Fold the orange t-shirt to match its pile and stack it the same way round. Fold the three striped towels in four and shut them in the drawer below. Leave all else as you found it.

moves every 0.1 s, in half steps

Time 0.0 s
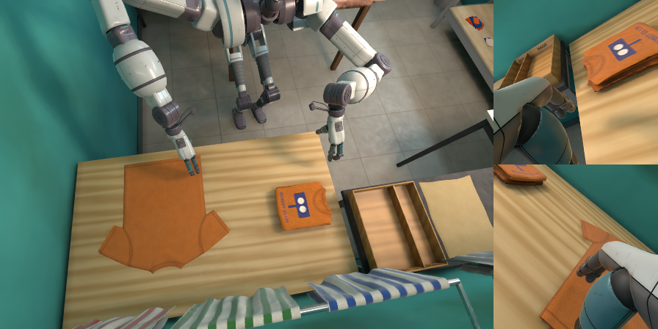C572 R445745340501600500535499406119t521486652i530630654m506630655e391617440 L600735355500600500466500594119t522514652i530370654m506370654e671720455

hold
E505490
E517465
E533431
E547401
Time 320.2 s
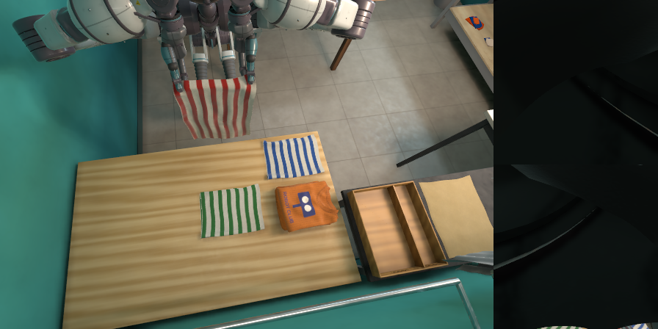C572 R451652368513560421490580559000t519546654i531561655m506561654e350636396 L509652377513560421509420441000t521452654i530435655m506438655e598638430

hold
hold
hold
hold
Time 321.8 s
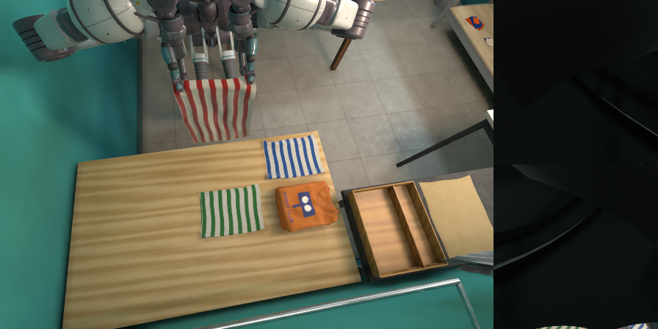C572 R451652368513560421490580559000t519546654i531561655m506561654e350636396 L509652377513560421509420441000t521452654i530435655m506438655e598638430

hold
hold
R500510500 L502512500
R500522498 L502524498
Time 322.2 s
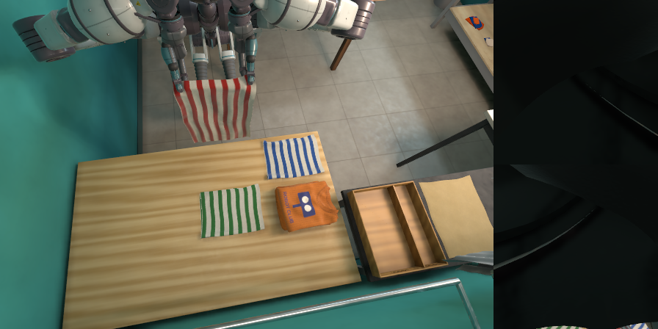C572 R451653368513560421490580559000t519546654i531561655m506561654e350636396 L509653377513560421509420441000t521452654i530435655m506438655e598638430

R501534494e492512499 L501534494e508512501
R502536490 L502536490
R500534486 L502534484
R501532480 L505530481
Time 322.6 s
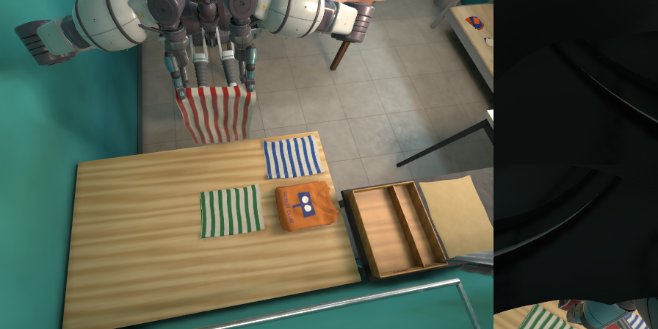C572 R452660366512560421490580559000t519546654i531561655m506561654e348639395 L509660375513560421509420441000t521452654i530435655m506438655e599641430

R505528470 L506528473
R505524464 L507524465
R506520462 L506520460
R504516460e503510492 L506516460
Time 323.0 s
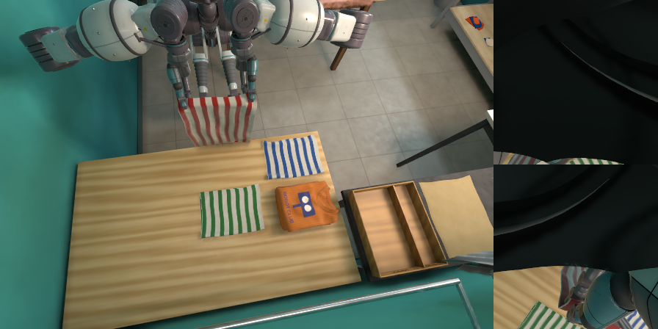C572 R453664359513560421490580559000t519546654i531561655m506561654e349643393 L510664367513560421510420441000t521452654i530435655m506438655e599645428

R504514460e505508493 L506514462
R506512462e505508493 L508514463
R506514462e507510491 L508514463
R506514460e507510491 L506514460
